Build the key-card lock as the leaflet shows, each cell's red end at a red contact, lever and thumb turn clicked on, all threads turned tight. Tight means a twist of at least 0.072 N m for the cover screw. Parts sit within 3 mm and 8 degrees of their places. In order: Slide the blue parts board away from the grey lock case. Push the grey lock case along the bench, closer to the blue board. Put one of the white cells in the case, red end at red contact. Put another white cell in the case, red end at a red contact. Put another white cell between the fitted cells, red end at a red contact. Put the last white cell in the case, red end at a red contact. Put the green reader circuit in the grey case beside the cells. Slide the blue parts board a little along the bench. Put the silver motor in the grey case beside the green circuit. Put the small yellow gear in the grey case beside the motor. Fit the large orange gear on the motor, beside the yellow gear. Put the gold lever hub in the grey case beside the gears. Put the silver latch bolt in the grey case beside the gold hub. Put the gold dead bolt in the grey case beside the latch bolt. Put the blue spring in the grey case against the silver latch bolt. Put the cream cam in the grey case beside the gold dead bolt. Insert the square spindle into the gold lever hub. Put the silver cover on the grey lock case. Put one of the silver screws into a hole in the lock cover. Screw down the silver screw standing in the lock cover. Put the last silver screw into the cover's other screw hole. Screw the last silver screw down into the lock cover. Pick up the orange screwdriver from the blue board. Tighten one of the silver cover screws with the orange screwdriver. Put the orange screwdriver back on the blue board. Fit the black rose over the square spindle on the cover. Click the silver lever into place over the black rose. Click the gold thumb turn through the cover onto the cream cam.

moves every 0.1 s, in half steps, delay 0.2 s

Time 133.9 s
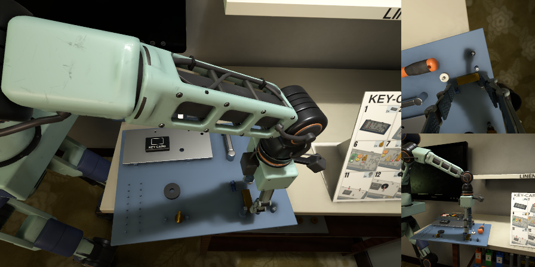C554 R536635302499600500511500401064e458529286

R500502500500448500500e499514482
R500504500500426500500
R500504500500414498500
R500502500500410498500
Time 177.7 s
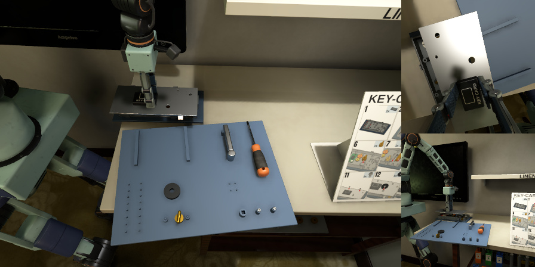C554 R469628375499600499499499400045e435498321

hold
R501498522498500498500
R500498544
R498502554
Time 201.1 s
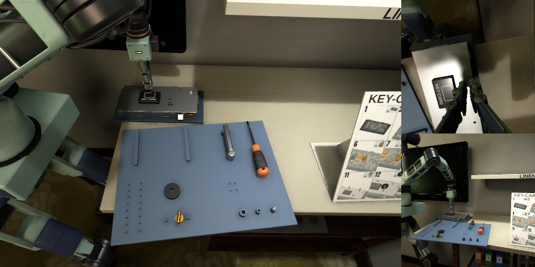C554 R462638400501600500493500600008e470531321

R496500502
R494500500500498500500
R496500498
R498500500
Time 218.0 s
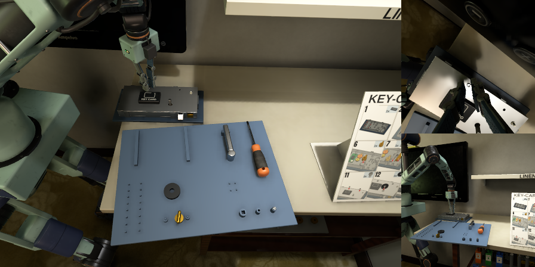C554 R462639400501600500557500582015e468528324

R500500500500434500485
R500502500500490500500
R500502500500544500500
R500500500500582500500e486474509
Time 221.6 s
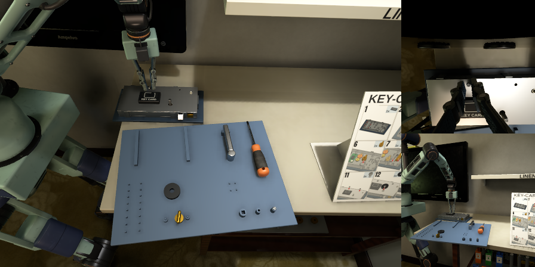C554 R462639400500600499595500533015e464522327

R498500500500388500500
R500500500500392500500e523536483
R500500500500408500500
R500500498500434498486
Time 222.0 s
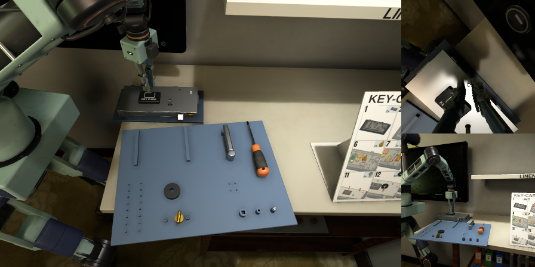C554 R462639400501600500537500593015e469530323

R500502500500488498500
R500504502500544500500e496492506
R500502502500584502500
R500502500500604502500
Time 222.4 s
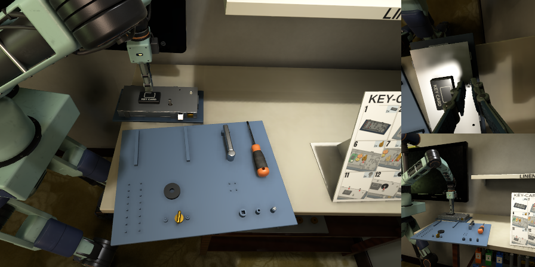C554 R462640400501600500494500600015e472534321

R500502500500610500500e477464517
R500500498500612500500
R500500498500614502500e475466519
R500500498498614502500
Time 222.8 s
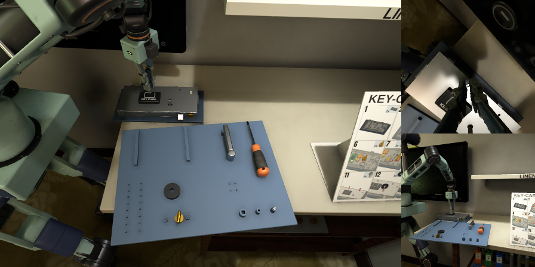C554 R462640401501600500561499579008e468528324

R500500498498612502500
R500500498498612502500e471468523
R500500498498612500500
R500500498500614500500e469472525
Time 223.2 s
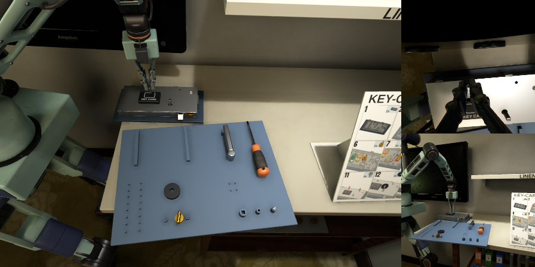C554 R462640401500600500600500505008e462519329

R500502498500614502500
R500502498500612502500
R500502498498612502500
R502502498498610502500e475482525
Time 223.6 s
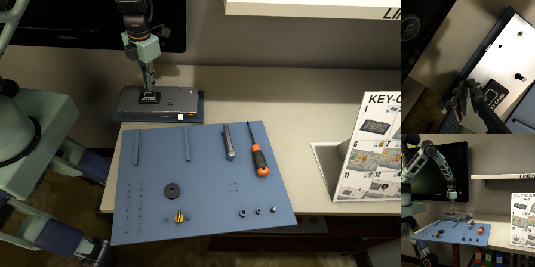C554 R462640401500600500569500428008e455513334

R502502498500594502500
R502502500500574502500
R502502500500542502500
hold
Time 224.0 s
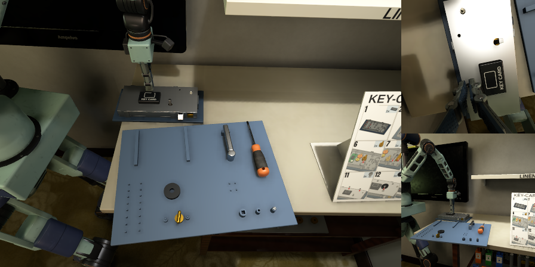C554 R462640400500600500497500400007e448508340

hold
R500500500500470500510
R500498500500438500507
R500500500500412500500e527518477
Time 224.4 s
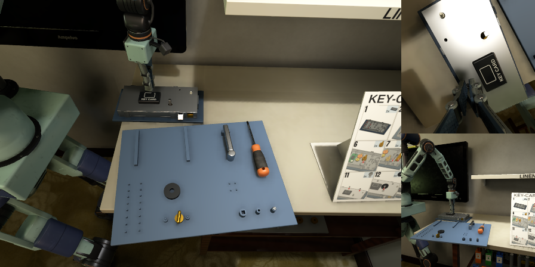C554 R462640400499600500478499402007e447507341

R500500500500396500500
R500500502502390500500
R500500502502388500500e535528471
R498500500500388498500
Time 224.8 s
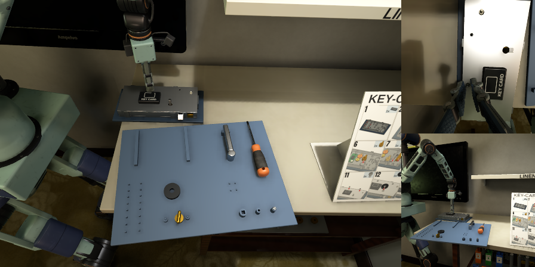C554 R462639400499600499539499408015e452511337

R498500500500386498500e535530473
R498500500500388500500
R500502500500388500500
R500502500500388500500e531536475
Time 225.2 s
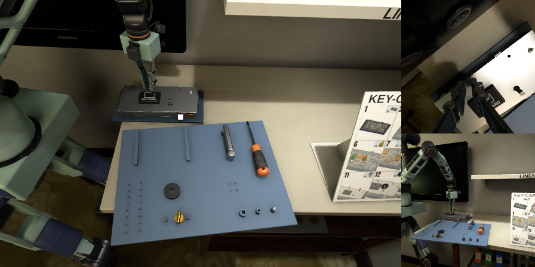C554 R462639401500600499595499469015e459517331

R498500500500388500500
R500500500502390500500
R498500500502390498500e525536477
R498500500500388498500
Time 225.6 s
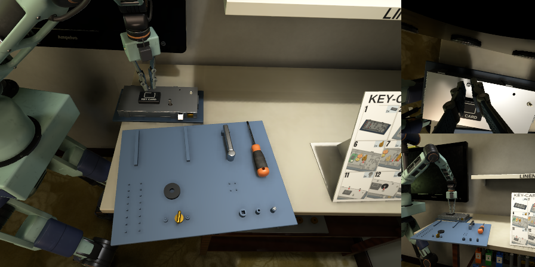C554 R462640400500600499585500552015e466524326

R500500500500392498500
R500500500500408500500e519532485
R500500500500434500486
R500502500500488500500
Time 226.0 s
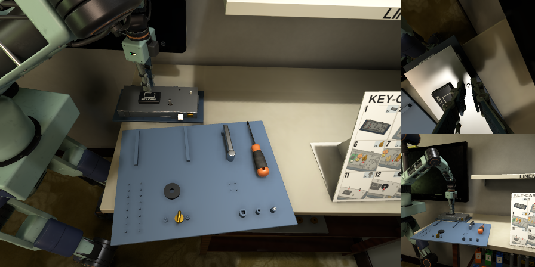C554 R462639400501600500518500598015e471532322

R500504500500544500500
R500502500500582500500e488476511
R500502500498604502500
R500502498498612502500
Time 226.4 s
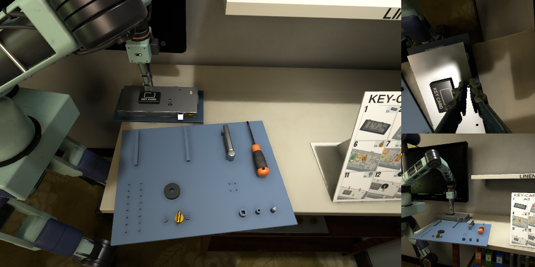C554 R462640400501600501506499600008e471533321

R500502498498612500500e475466519
R500502498498612500500
R500502498498612502500
R500502496498612502500e473466523
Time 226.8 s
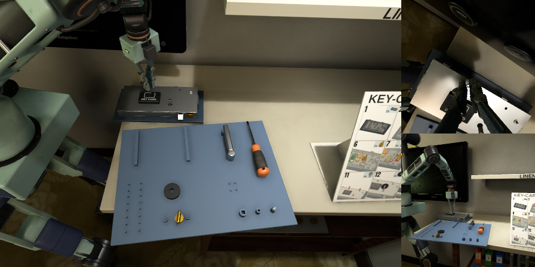C554 R462640401501600500577499564007e467526325

R500502496498612502500
R500502496498612502500e471470525
R500502496498612500500
R500502496498614500500e469472527
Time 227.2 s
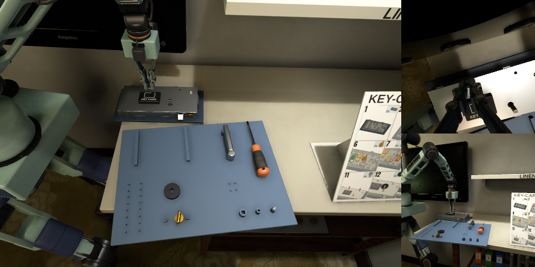C554 R462640401500600500599500483007e460518330

R500502498498612502500
R500502498498610502500
R500502498498610500500
R500502498498594500500e473482523
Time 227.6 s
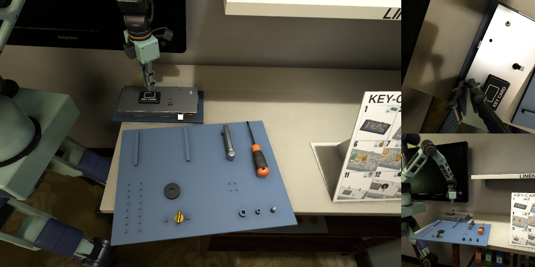C554 R462640401499600500552500415007e454512335

R500502500500570500500
R500502500500540500500
hold
hold
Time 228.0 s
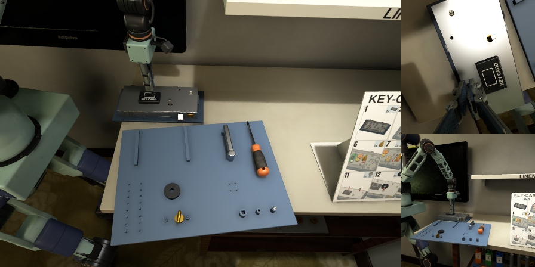C554 R462640400499600500485500401007e448508340

R500500500500470500510
R500500500500438500507
R500500500500412500500e529518479
R500500500500396498500
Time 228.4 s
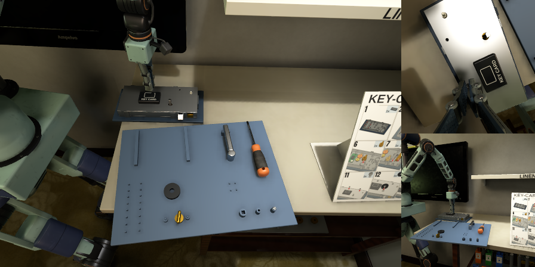C554 R462640400499600500487500401009e448508340

R500500500500388498500e535526473
R498500500500388500500
R500500500500388500500
R498500500500388498500e533532475
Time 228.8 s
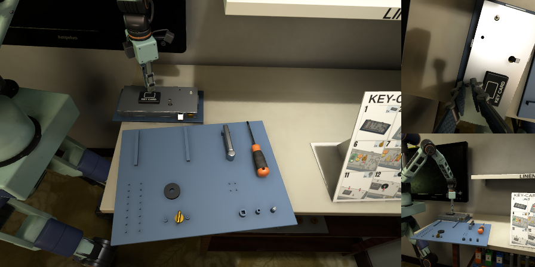C554 R462639400500600499558500418015e454512335

R498502500500388498500
R500502500500388500500
R498500500500388500500e529536477
R498500500500390500500
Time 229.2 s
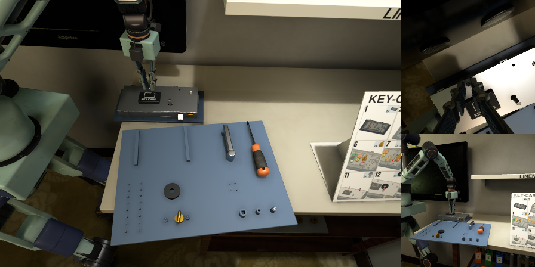C554 R462640400501600499600499490015e461519329

R498500500500388500500
R500500502500388500500e527538479
R498500500502388498500
R500502500502392498500e523536481
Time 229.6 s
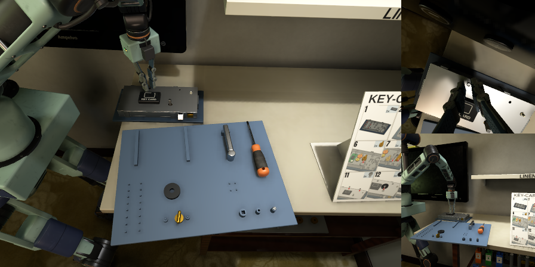C554 R462639400501600499573500569015e467526325

R498500500500408500500
R500500500500434500486
R500502500500490500500
R500504500500546500500e494490508
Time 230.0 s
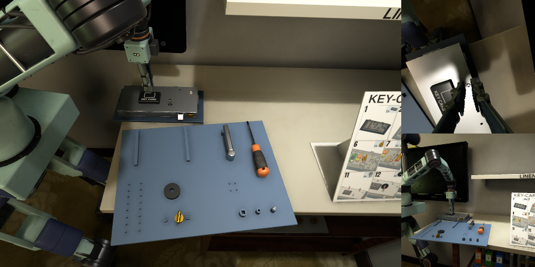C554 R462640400500600500502500600015e472534321

R502504500498586500500
R502504498498606500500e481468517
R502504498500616500500
R502504498500618502500
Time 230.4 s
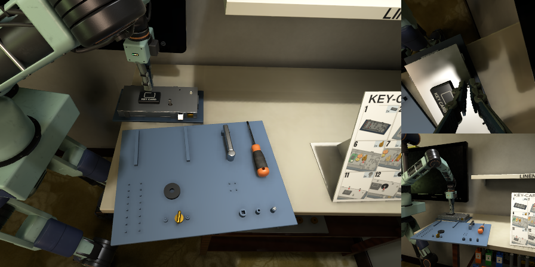C554 R462640401501600500524499597008e471532322

R502504496498618502500e475464523
R502504496498618502500
R502504496498620502500e471466525
R502504496498618502500
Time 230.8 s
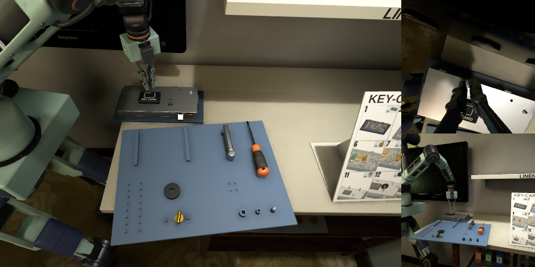C554 R462640401500600500589499545008e466524326

R500504494496618502500e469468529
R500504496496616500500
R500504496498598500500e473476523
R500504496498576500500
